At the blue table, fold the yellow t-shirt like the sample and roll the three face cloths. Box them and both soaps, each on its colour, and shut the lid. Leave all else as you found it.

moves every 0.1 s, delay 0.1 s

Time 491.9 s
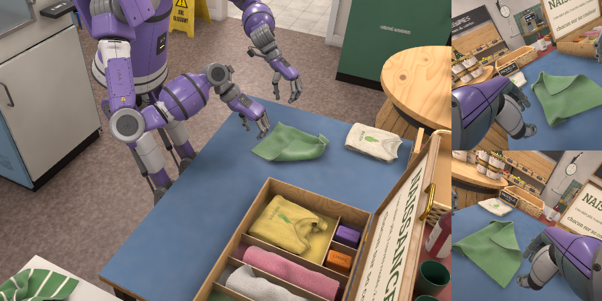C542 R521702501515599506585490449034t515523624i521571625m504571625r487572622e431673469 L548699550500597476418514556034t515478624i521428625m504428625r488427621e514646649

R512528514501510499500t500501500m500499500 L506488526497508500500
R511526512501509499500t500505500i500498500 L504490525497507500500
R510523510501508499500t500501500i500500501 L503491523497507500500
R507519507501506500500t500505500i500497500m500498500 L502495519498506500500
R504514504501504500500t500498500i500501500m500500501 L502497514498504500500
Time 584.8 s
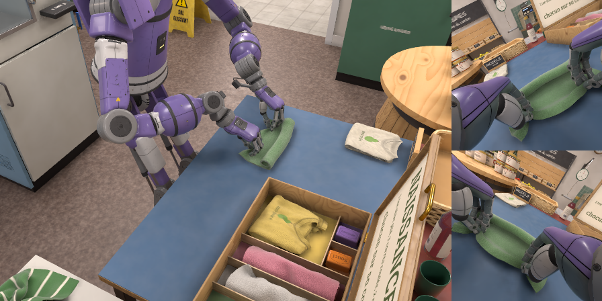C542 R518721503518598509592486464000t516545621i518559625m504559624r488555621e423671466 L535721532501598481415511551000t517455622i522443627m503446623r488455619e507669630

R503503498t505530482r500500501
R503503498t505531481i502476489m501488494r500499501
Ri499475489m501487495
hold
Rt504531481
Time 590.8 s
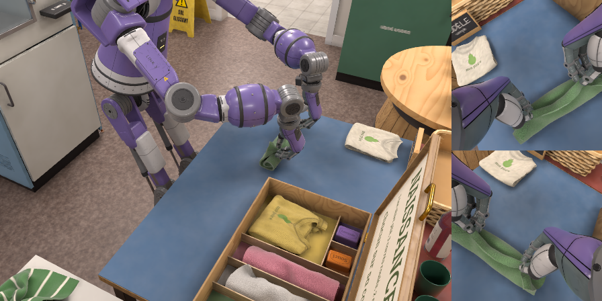C542 R540712492455582534578555470000t519543623i521559626m504552624r488552621e468656472 L555712523446583515428445543000t518454622i522442627m504446623r488453620e528654593

R502501499498500495500t496488501i500504499m500509501r500508500 L501502499497500495500t497517503i498497498m500491502r500490501
R502501500498500494500t498493501i500503500m500504501r500503500 L501501499497500496500t497512502i498499498m500495501r500495501
R501501500497500494500t499493500i500506500m500506500r500506500 L502501499497500496500t499510501i499493500m500493500r500493500
R501501499497500495500t500498500i500503500m500502500r500504500 L502501499497500495500t500502500i500497501m500498500r500496500
R502500499498500495500t500496500i500506500m500505500r500506500 L501501499497500495500t501504500i501494501m500495500r500493500
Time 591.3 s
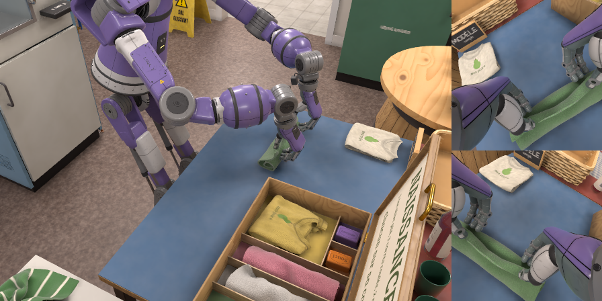C542 R541713492463588531583546468016t515531624i521562625m504562625r488562621e464658470 L556713523453588510424454546017t514470625i520439625m504438625r487439622e527656597

R501500500498500495500t500498500i500503500m500502500r500503500 L501500500497500495500t501501500i501498500m500498500r500497500
R501501500499500496500t500495500i500505500m500505500r500505500 L501500499497500496500t500505500i500495500m500495500r500494500
R501501500499500497500t500497500i500502500m500502500r500502500 Lt500501500i500498500m500498500r500498500
R502500499500500499500t500494500i500505500m500506500r500505500 L501501499t500505500i500494500m500495500r500494500
R502500499500500501500t500497500i500502500m500503500r500502500 L502500499501500501500t500502500i500498500m500498500r500498500
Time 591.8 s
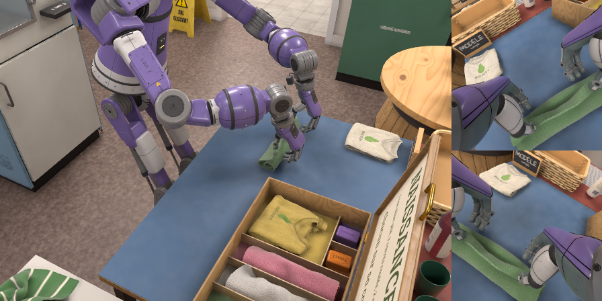C542 R542713492470591528586538467028t515526624i521568625m504568625r487569621e461659469 L557713522460591506421462548028t515475625i521432625m504432625r487431622e526657600

R502500499501500502500t500494500i500506500m500506500r500506500 L502500499501500502500t500506500i500494500m500494500r500494500
R502500500501500502500t501498500i500503500m500502500r500503500 L501500499501500502500t500502500i500499500m500498500r500499500
R502500500501500502500t501494500i500506500m500505500r500506500 L501500499501500502500t500506500i500494500m500494500r500494500
R501500500501500503500t500497500i500502500m500502500r500502500 L501499499501500502500t500502500i500499500m500499500r500499500
R501500499501500503500t500494500i500505500m500506500r500505500 L502500499501500502500t500507500i500494500m500494500r500494500
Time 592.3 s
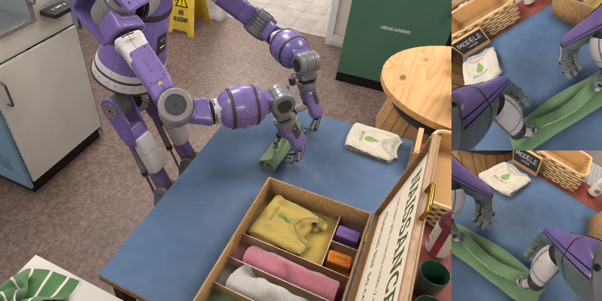C542 R543713491467590529585541467043t515518624i521576625m504575625r487576621e464658470 L558713522457590508422459547041t515481625i521425626m504425625r487424622e526656597

R501499499501500502500 L501500499502500502500
R501500500
L500500500
hold
hold
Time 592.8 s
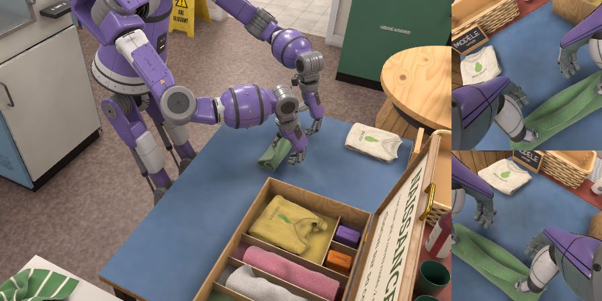C542 R543713491465589530584544468051t515514624i521580625m504580625r487580621e465657471 L558713521455589509423456546051t515486625i521421625m504420626r487420622e527656596

hold
hold
hold
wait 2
R501498499 L501498499
R502496499 L502496499
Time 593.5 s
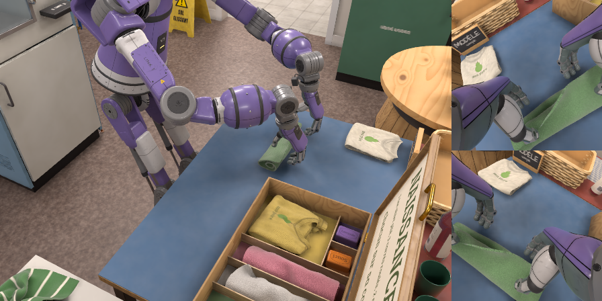C542 R543713491465589530584544468051t515514624i521580625m504580625r487580621e465657471 L558713521455589509423456546051t515487625i521420625m504420626r487420622e527656596

R503494498500500501500 L503495498500500501500
R503495498m500499500 L503495498t500499500m500501500
R503495498 L503495498
R503496499t500501500i500499500 L503496499r500501500
R503495499 L503496499
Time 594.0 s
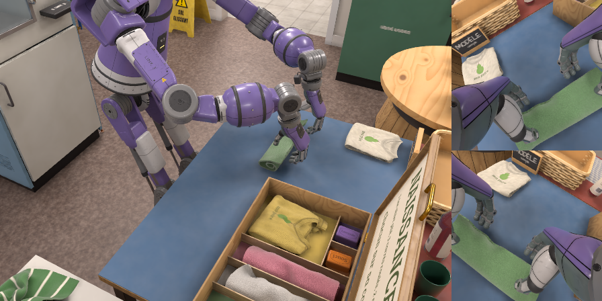C542 R544711490464588530583545468051t515514624i521580625m504580625r487580621e467656471 L559711521454588509423455546050t515486625i521420625m504421626r487420622e528654594

R503495499 L503495499
hold
R500499500501500501500
hold
R500500500500500500500
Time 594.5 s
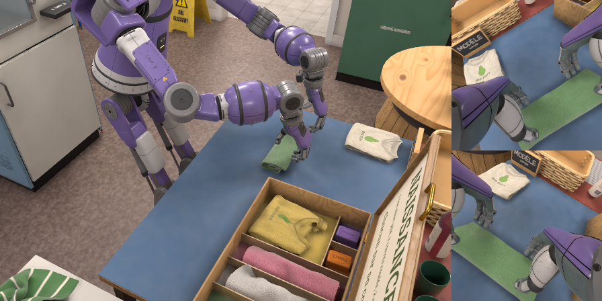C542 R545709490464588531583545468050t515514624i521579625m504580625r487580621e468655471 L560709520454588509423455546050t515486625i521420625m504421626r487420622e528654594

Rt500499500i500502500m500501500r500501500 Lt500501500i500499500m500499500r500499500
Lr500498500
R501501499500500499500 L501500500r500499500
R501502499499500498500t500496500i500503500m500503500r500503500 L501501500499500498500t500504500i500497500m500497500r500497500
R501503498499500497500t500499500i500501500m500501500r500501500 L502502500498500497500t500501500i500499500m500499500r500499500
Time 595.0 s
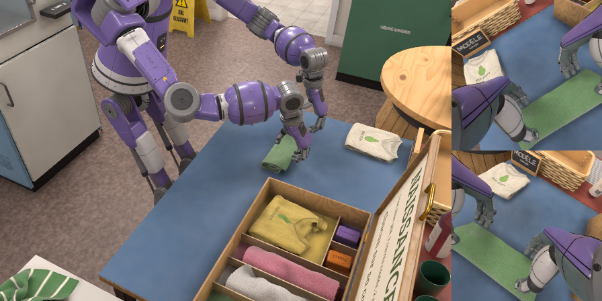C542 R545709490464588531583545468052t515514624i521581625m504580625r487581621e468655471 L560709520454588509423455546051t515486625i521420625m504420626r487419622e528654594

R500504499499500497500t500494500i500505500m500505500r500505500 L501504501498500497500t500506500i500495500m500495500r500495500
R500504499498500496500t500499500i500501500m500501500r500501500 L501505501498500497500t500501500i500499500m500499500r500499500
R500505499498500496500t500494500i500505500m500506500r500505500 L500506500498500497500t500506500i500495500m500494500r500494500
R500506499499500497500t500499500i500500501m500501500r500501500 L500507500498500497500t501501500i500499500m500499500r500499500
R500509500499500498500t500495500i500505500m500505500r500505500 L500509500t501505500i500495500m500495500r500495500
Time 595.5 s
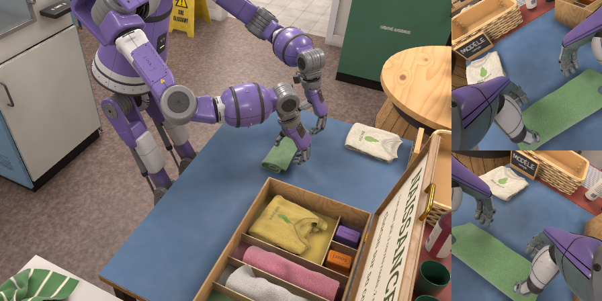C542 R546711489470591528586539467061t515509624i521585625m504585625r487585621e465657470 L561711520459591506421461548061t514491625i521415626m504415626r487415622e527655596

R500511500t500499500i500501500m500501500r500501500e498501500 L500511501t500501500i500498500m500499500r500499500
R499511501t500496500i500504500m500504500r500504500 L499511501t500504500i500496500m500496500r500496500
R499510500 L499511500r500498500
R497509502r500502500 L497508501
R496504503 L496504502e500500504
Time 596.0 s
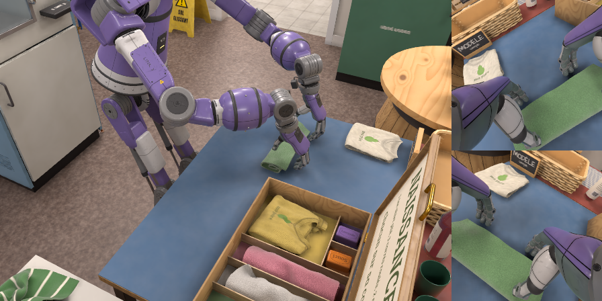C542 R546717489471592527587537466072t515504624i521590626m503590625r487591622e464658471 L561717521460592506421463548071t515496625i521410626m504410626r487410622e525658597

R493501504 L493501504e501500508
R490500504 L491500505r500499500
R490500504 L491500505
R492500504t500499500i500501500m501501500r500501500 L492500504t500501500m500499500
R495498503 L494498503
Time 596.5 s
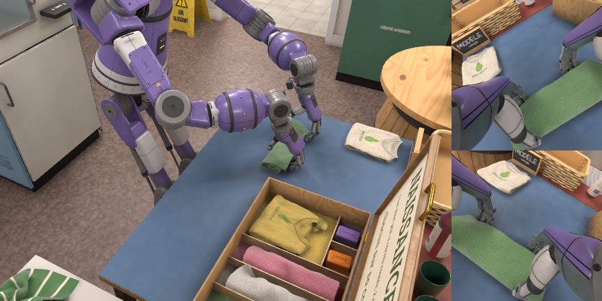C542 R542717491471592527587537466072t515503624i521590626m504591625r487591622e461660469 L557717522461592505420463548072t515497625i521410626m504410625r487409622e525658600

R496496502501500501500t500499500i500501500m500501500r500501500 L497496502t500501500i500499500m500499500r500499500
R498492501 L498492501501500501500
R498489501501500502500t500499500i500501500m500501500r500501500 L498489501t500501500i500498500m500499500r500498500
R499488501m500501500 L498488500501500502500
R498489501t500499500i500501500m500501500r500501500 L498489501t500501500m500499500
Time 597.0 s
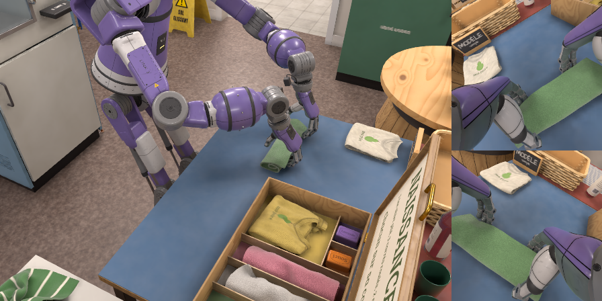C542 R540714492470591528586538467075t515502624i521591626m504592625r487592622e460660468 L555715523460591506421462548075t515498625i521408626m504408625r487408622e526658602

R496490502500500501500r500501500 L496490501
R494491503t500499500i500501500m500501500r500501500 L494491503t500501500m500499500
R493492504 L493493504
R492493504t500499500r500501500 L492494505t500501500i500499500r500499500
R492495504 L491495504
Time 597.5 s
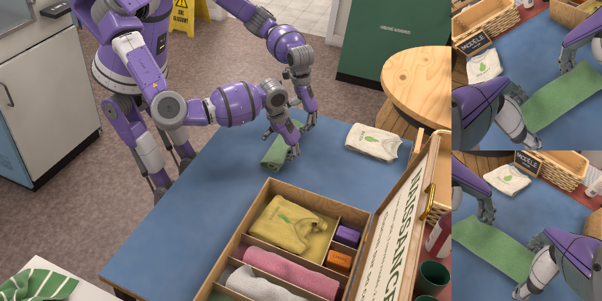C542 R538709493469591528586539467077t515501624i521593626m504593625r487593622e459659466 L553710524459591507421461547077t515499625i521407626m504407625r487407622e526657604

R493496504 L493496503
R495498503 L496497502
R498499501
hold
hold
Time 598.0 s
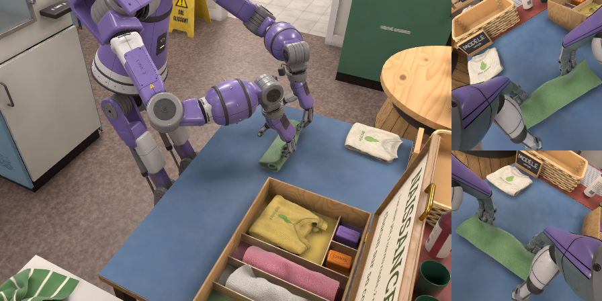C542 R535708495469591528586540467078t515500624i521593626m504593625r487594622e457659465 L550708526459591507421461547078t515500625i521407626m504407625r487406622e526657606

R498499501 L497500501
R495499503 L495499503
R491499504 L492499505
R489499505i500501500m500501500 L489499505m500499500
R488500506 L488500506
R488500507 L488500507
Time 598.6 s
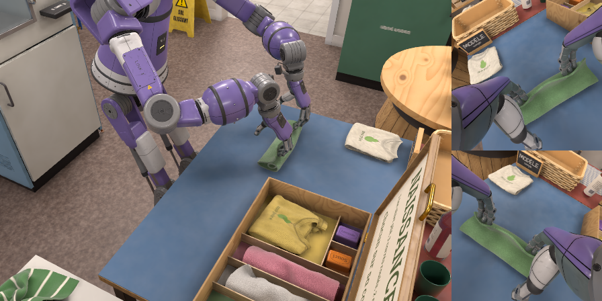C542 R531707497469591528586539467078t515500624i521593626m504594625r487594622e453660464 L546707528459591507421461547078t515500625i521407626m504406625r487406622e525658609

R488500506 L488500507
R488500506 L488500506
R488501506 L488500506
R488501506 L488501506
R488501506e492500496 L488502506
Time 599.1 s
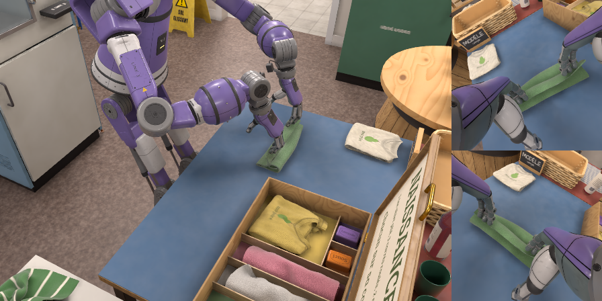C542 R525707499469591528586539467079t515500624i521594626m504594625r487594622e450662463 L541707530459591507421461547079t515500625i521407626m504406625r487406622e523659613

R488502507 L488502506
R488503507 L487502506
R488504506 L488503506
R488503506 L488504506e498500508
R489503505 L489504506
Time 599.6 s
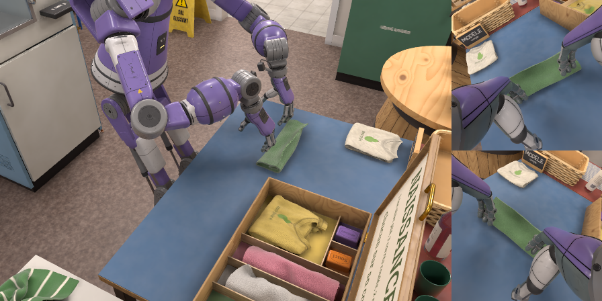C542 R518709503469591528586539467079t515500624i521594626m504594625r487594622e445663462 L534708534459591507421461547079t515500625i521407626m504406625r487406622e521660618

R491503504 L491503505
R493502503 L493502503
R496501502
hold
hold
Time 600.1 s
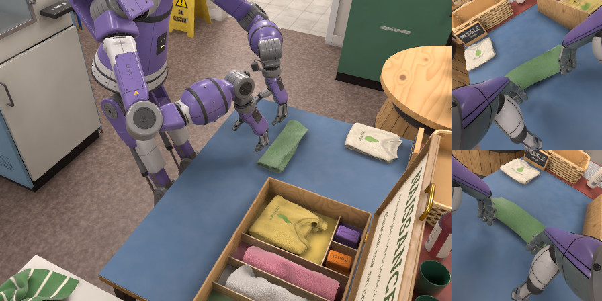C542 R515710504469591528586540467079t515500624i521594626m504594625r487594622e443663462 L530710536459591507421461547079t515500625i521407626m504406625r487406622e520661619

L500500500
hold
R502499499 L502498499
R506496497500500499500 L506496498
R510493494m500499500 L511493496500500499500t500498500m500501500
R514491491500500499500 L515491494499500499500t500493501i499503501m500502500
R518492489 L519492491t500498500i499501500m500501500
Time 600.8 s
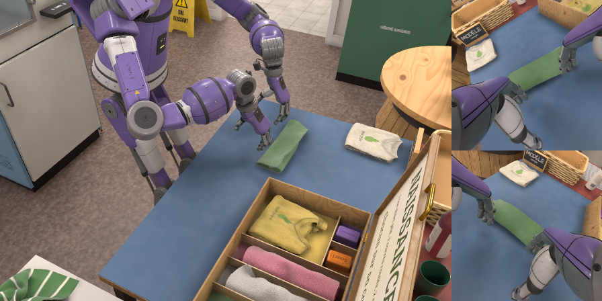C542 R517708503470591528586539467079t515500624i521594626m504594625r487594622e444663462 L532708535459591507421461547078t515500625i521407626m504406625r487406622e521660618

R522495488 L522495489t500502500i500500499
R524498488 L524499488t500504499m500499500
R525500487 L526500487500500499500
R526500487 L527500487i500499500
R526500487 L526499487
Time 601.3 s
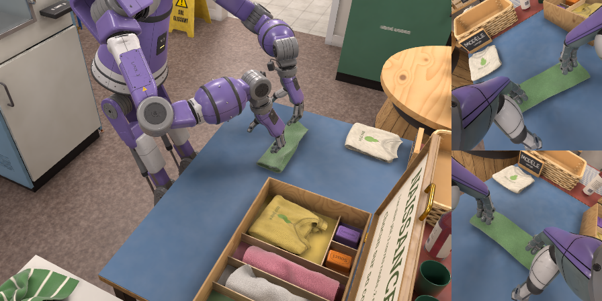C542 R528706497470591528586539467078t515500624i521594626m504593625r487594622e452660463 L544706530459591506421462548077t515499624i521407625m504407625r487406622e525658612

R524501488 L524501488
R522503489 L522502489
R520506489 L520505489
R518508491499500499500 L517508491
R513511493 L513511493
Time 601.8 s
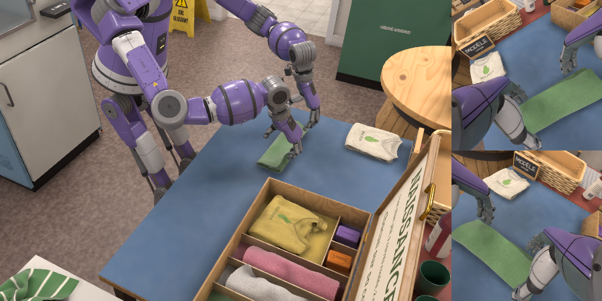C542 R541708491470591528586539467078t515500624i521594626m504593625r487594622e462657467 L557707523460591506421462548078t515500624i521407625m504407625r487406622e527656601

R507512496 L508513496
R503513498 L503514499
R501516500 L501516500
R501515500 L500514500
R500512500 L500512500
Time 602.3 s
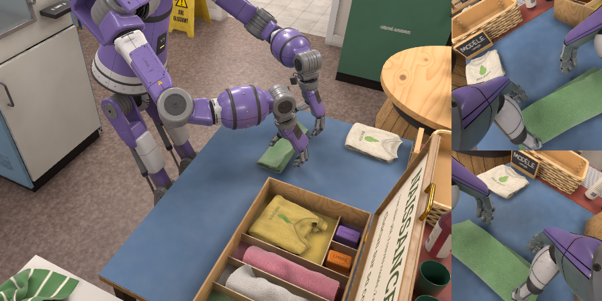C542 R544714490470591528586538467078t515500624i521594626m504593625r487594622e463658470 L560714522460591506421462548078t515500624i521407625m504407625r487406622e526657598

R498506501e498500499 L499507500
R495502502e496500496 L496503502
R493500503 L493500504e501500508
R491501505 L491500505
R491498505 L491498504
